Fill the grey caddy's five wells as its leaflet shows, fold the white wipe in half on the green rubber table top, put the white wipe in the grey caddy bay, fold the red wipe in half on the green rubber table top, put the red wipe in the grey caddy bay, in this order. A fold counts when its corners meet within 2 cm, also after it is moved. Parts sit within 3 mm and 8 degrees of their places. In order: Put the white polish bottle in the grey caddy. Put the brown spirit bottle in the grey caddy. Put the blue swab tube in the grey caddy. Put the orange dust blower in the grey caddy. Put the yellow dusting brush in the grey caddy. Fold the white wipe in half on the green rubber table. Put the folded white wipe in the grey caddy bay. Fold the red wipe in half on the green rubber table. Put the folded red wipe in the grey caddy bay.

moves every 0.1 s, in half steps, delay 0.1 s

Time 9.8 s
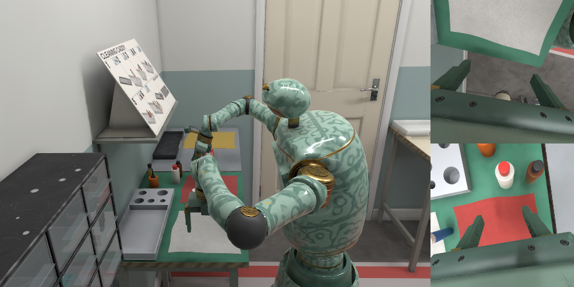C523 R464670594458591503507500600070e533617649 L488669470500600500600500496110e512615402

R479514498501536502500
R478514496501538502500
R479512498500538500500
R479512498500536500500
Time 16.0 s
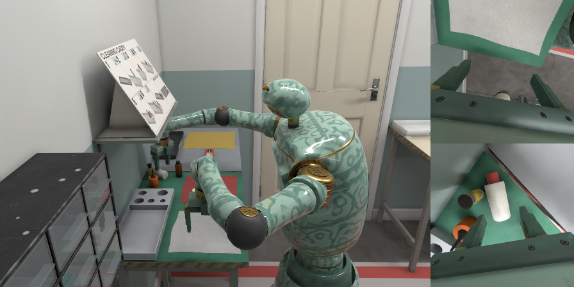C523 R426683613490599507560500580061e503624622 L488669470500600500600500496110e512615402

R493538500
R496536501
R498530501
R500518500
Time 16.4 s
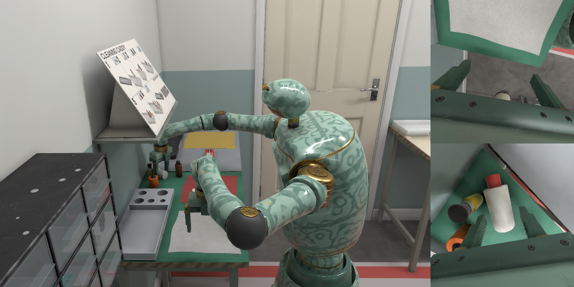C523 R425692613490599507560500580061e502628619 L488669470500600500600500496110e512615402

hold
hold
R501498502500500500473
hold
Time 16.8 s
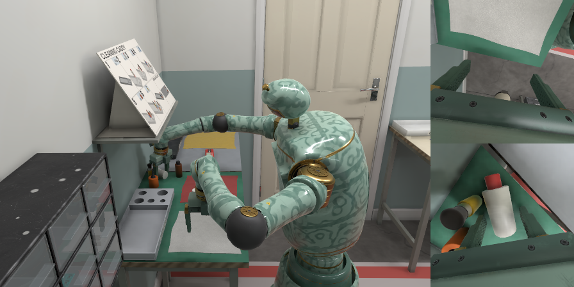C523 R425693613490599507560500580049e502628619 L488669470500600500600500496110e512615402

hold
hold
R502494499
R506478495500500500495
R516460488500498500500
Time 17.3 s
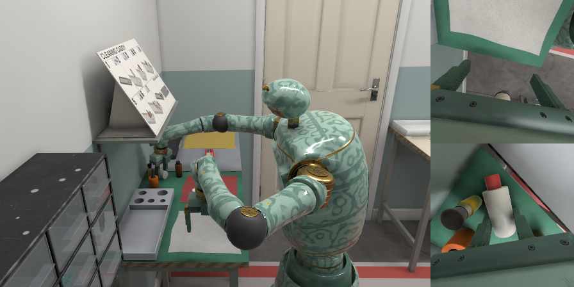C523 R425692613490599507560500580038e502628620 L487669470500600500600500496110e512615402

R538456470500488500500
R558464454500478500500e532468548
R566476448500470500500
R565484446499466498500
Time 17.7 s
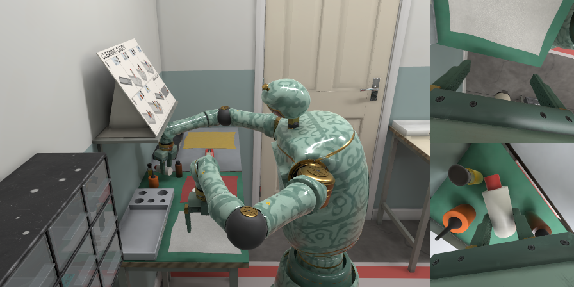C523 R435684604488599506548500588038e509622629 L488669470500600500600500496110e512615402

R550492459499462498500
R535494470499460498500
R525496480499460498500
R518498487499462498500
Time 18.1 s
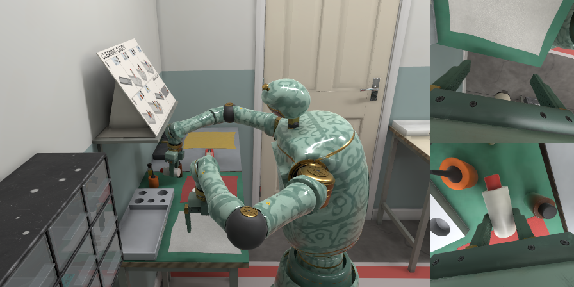C523 R443683598488599503522500598038e513621634 L488669470500600500600500496110e512615402

R513498491499462498500
R509496491499462498500
R508498494500462500500
R508498494500460500500
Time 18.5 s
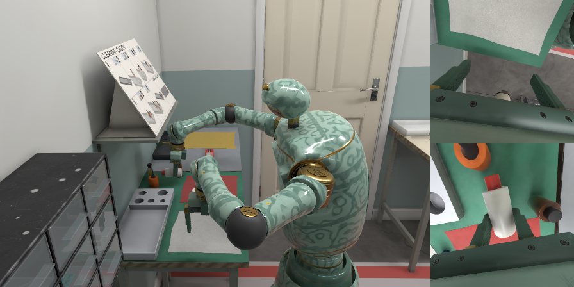C523 R445683596488599499493500600038e514623635 L488669470500600500600500496110e512615402

R508498494500460500500
R508496494500462500500
R508498494500462500500
R506498495499462498500
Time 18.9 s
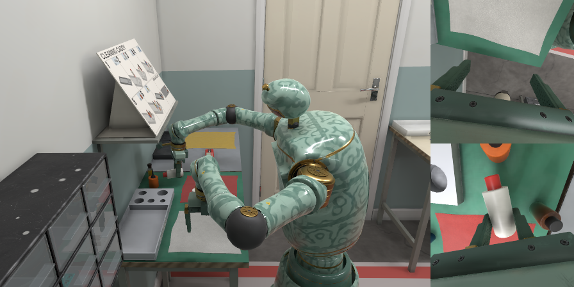C523 R447683595489599496465500594038e515624636 L488669470500600500600500496110e512615402

R505498496497462500500
R502498496498462501500
R502498496500462500500
R502498496500462500500
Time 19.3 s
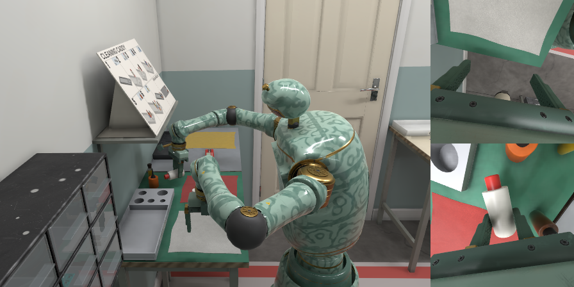C523 R447683594490599493440500580038e515626636 L488669470500600500600500496110e512615402

R502498496500460500500
R500498497500462500500
R499500498500462500500
R497500500500462500500
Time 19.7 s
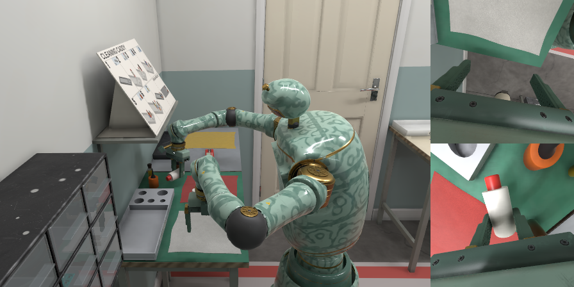C523 R447683593493599490420500560038e515628636 L488669470500600500600500496110e512615402

R496500498500462500500
R496500498500462500500e491500491
R494500499500460500500
R494498499498460501500
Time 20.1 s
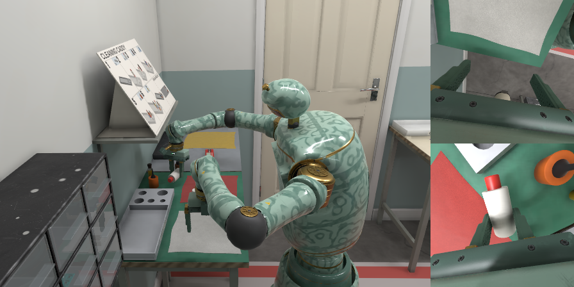C523 R446683593496599489406500535038e513628634 L488669470500600500600500496110e512615402

R494500499497462500500
R493500500499462498500
R493500500500462500500
R493498500501462502500
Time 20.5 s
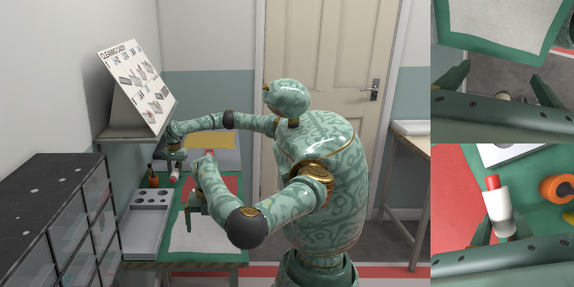C523 R445684593499599488400500507038e511630632 L488669470500600500600500496110e512615402

R493500500500462500500
R493500500500460500500
R493500500500460500500
R493500500500462500500
